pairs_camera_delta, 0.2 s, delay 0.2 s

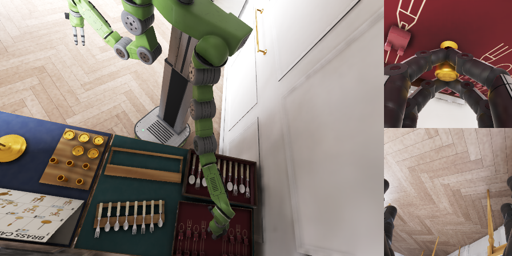R -693 -580 1090, -49 25 84, 28 95 -12, 126, tips 18 -74 147, 18 74 147, -18 74 147, -18 -74 147. L 128 543 935, -3 74 67, 88 -30 37, 0, tips 19 3 146, 18 -7 146, -18 -6 147, -18 5 146. Base. Camera 1100, 22 -42 -88

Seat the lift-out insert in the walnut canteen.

R: position x=+0 y=+0 z=+0 rotation rx=-0.1 ry=+0.1 rz=-0.1 | L: position x=+10 y=-20 z=-41 grip=+1 thumb thumb_x=-1 thumb_y=-32 thumb_z=-24 index index_x=+0 index_y=+43 index_z=-36 middle middle_x=+0 middle_y=+46 middle_z=-40 ring ring_x=+0 ring_y=-44 ring_z=-38 | base forward=+0 left=+0 turn_left=+0.0
